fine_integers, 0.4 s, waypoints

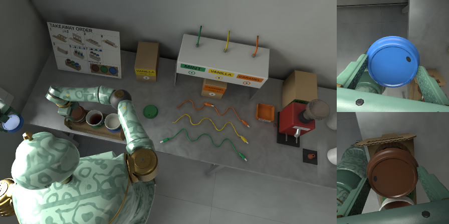R 459 78 156, 0 0 -100, 94 -35 0, 79. L 422 338 262, 0 1 -100, 76 -65 -1, 82. Base. Camera -87 -286 1277, 36 -10 -93, -23 -97 1
45906,7835,15597,-25779,-17926,-82,7940,42207,33764,26198,-28501,-13020,14,8166,0,0,0

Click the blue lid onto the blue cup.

45837,7853,15780,-25746,-17994,-49,7554,42214,33799,26155,-28535,-13019,93,7897,1,-19,-3
